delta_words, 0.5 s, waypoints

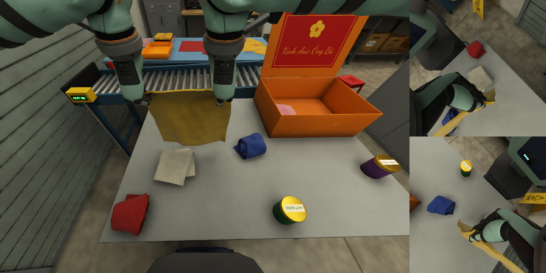R 47 194 299, 6 72 69, -7 70 -71, 0, tips 13 36 105, 19 45 106, 4 42 105. L -151 193 295, -8 72 69, -9 -70 71, 0, tips 10 -33 105, 18 -37 104, 3 -41 107. Base. Head 0 36. Camera 475, 0 77 64, 100 0 0

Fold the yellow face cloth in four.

R right 0 open 1t507544472i495470482m501485491 L right 2 down 1 tipaway 0t509460474i496523484m502517489
